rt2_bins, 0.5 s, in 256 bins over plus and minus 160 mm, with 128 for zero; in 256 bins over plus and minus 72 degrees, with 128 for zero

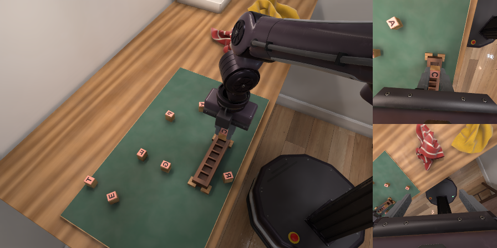R 438 70 342, 0 0 -100, 0 -100 0, 110. L 244 430 85, 0 0 -100, -87 -50 0, 21. Base. Camera 5 696 604, 49 -31 -82, -53 -85 0

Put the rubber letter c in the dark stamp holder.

0 128 128 128 128 128 128 0 129 129 109 128 128 128 226 128 128 128
